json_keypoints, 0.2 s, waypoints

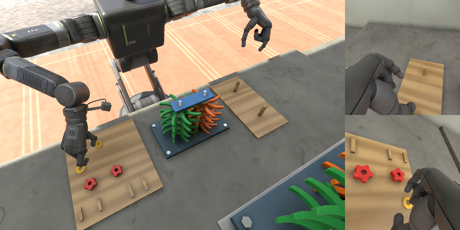R 542 -370 60, 0 1 -100, 84 -55 0, 27, tips 16 18 107, 17 75 108, 6 43 74, -10 40 66, -21 39 60. L 486 351 234, 29 -41 -87, -81 -58 0, 33, tips 15 -14 124, 15 -80 125, 7 -43 74, -10 -40 66, -21 -39 60. Base. Camera 905 -223 626, -54 26 -80, 46 89 -1
{"right": {"points": [542.1, -371.2, 180.1, 522.6, -357.3, 60.2, 561.7, -382.9, 60.0], "thumb": [16.3, 17.7, 107.0], "index": [16.6, 75.5, 107.9], "middle": [6.1, 43.3, 74.2], "ring": [-9.7, 40.1, 66.0], "little": [-21.4, 38.8, 59.7]}, "left": {"points": [451.1, 400.3, 338.3, 464.4, 336.0, 234.4, 507.4, 366.6, 234.4], "thumb": [14.6, -13.8, 124.2], "index": [14.6, -79.7, 125.3], "middle": [6.6, -43.2, 74.1], "ring": [-9.6, -40.0, 66.1], "little": [-21.4, -39.5, 59.9]}, "base": [0.0, 0.0, 0.000]}

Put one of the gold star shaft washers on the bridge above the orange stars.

{"right": {"points": [540.8, -410.8, 153.8, 521.2, -397.7, 33.7, 560.2, -424.8, 33.8], "thumb": [16.3, 17.2, 106.8], "index": [16.4, 76.3, 108.1], "middle": [6.2, 43.4, 74.6], "ring": [-9.7, 40.2, 66.4], "little": [-21.1, 38.8, 60.0]}, "left": {"points": [451.2, 400.5, 338.1, 464.5, 336.0, 234.4, 507.6, 366.7, 234.3], "thumb": [14.7, -14.3, 124.2], "index": [14.6, -79.9, 125.3], "middle": [6.6, -43.2, 74.2], "ring": [-9.6, -40.0, 66.2], "little": [-21.2, -39.5, 60.0]}, "base": [-0.1, 0.0, 0.000]}
